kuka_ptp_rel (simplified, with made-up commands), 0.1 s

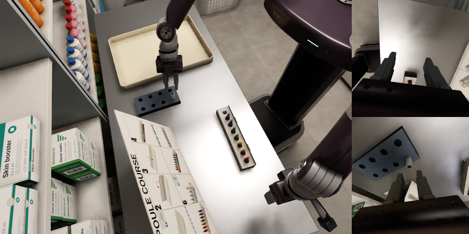R joints 2 49 32 57 31 35 -86, 591 -136 108, 18 29 -94, -86 51 -1, 28. L joints 24 50 22 66 0 42 -128, 512 390 122, 0 1 -100, 97 -24 0, 62. Torso joints 801. Base. Camera 772 361 794, -16 -46 -87, -87 48 -9

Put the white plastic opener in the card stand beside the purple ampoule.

R: PTP_REL {A1 -0.34, A2 1.84, A3 -0.08, A4 -1.21, A5 0.41, A6 -0.58, A7 -0.19}
R: GRIP(30.7)
